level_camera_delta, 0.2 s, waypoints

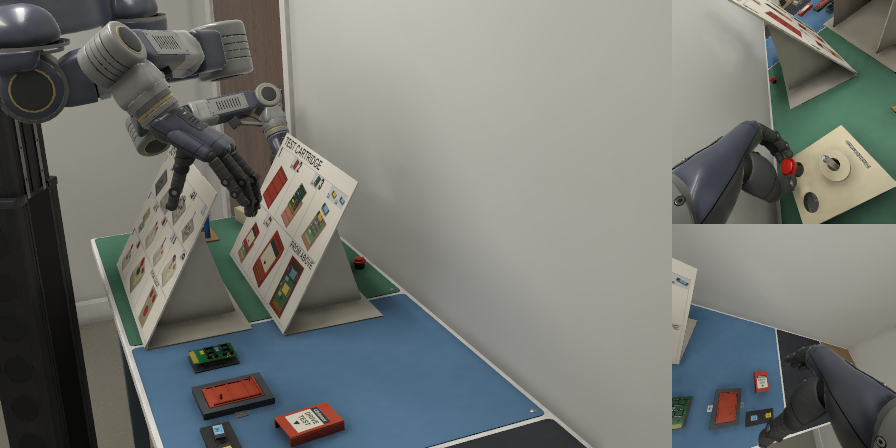R -184 343 1068, 0 100 0, 99 0 -15, 96, tips 15 -12 123, 21 106 124, 4 106 125, -13 107 122, -28 104 102. L -145 588 1904, -2 100 3, -56 -3 83, 22, tips 14 -26 124, 24 -63 126, 6 -64 125, -10 -43 57, -22 -41 52. Base. Camera 666, -1 34 94, 100 4 0

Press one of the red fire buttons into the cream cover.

R500500499500500500500t500500500 L500506500500500500486t501493498i499503499m500503499r500500500l500500500 B500501500
